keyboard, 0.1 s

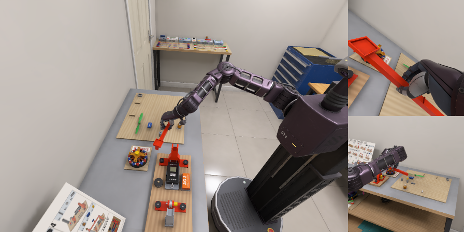R -12 615 596, -4 100 1, -95 -4 30, 12, tips 12 26 105, 19 51 105, 5 50 106, -8 35 47, -18 35 43. Base. Camera 1614, 3 66 75, 100 -4 0

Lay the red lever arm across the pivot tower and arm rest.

> d2 r9 s20 q1 j1 x12
